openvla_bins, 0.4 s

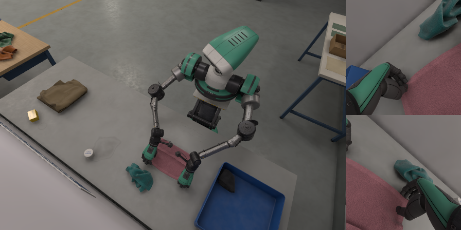R -135 293 1168, -1 53 85, -50 73 -47, 33, tips 15 23 125, 21 71 126, 4 71 126, -13 72 122, -28 74 109. L 59 412 1113, 0 50 87, 50 -75 43, 0, tips 16 -43 122, 21 -57 125, 4 -57 124, -12 -53 122, -27 -56 109. Base. Camera 1161, 5 -57 -82

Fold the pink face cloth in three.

128 132 133 126 126 129 97 128 128 128 128 128 128 128 128 128 128 128 128 128 128 128 128 128 128 128 128 128 0 128 128 128 128 128 128 128 128 128 128 128 128 128 128 128 128 128 128
